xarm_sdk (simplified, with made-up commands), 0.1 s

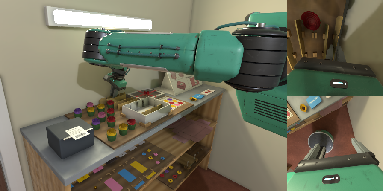R 412 -406 1074, 0 0 -100, 0 -100 0, 110. L 777 235 845, 33 7 -94, 92 22 34, 14. Base. Camera -106 654 1195, 77 -55 -33, -57 -82 4
right.set_servo_cartesian([412.2, -406.3, 1073.7, -179.9, 0.1, 0.0])
right.set_gripper_position(850)
left.set_servo_cartesian([776.8, 234.7, 844.6, 160.4, 0.4, 103.3])
left.set_gripper_position(111)
base.move(0.0, 0.0, 0.0)

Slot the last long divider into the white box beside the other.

right.set_servo_cartesian([412.1, -406.4, 1073.7, -179.9, 0.1, 0.0])
left.set_servo_cartesian([777.2, 234.7, 844.5, 160.4, 0.4, 103.3])
left.set_gripper_position(72)
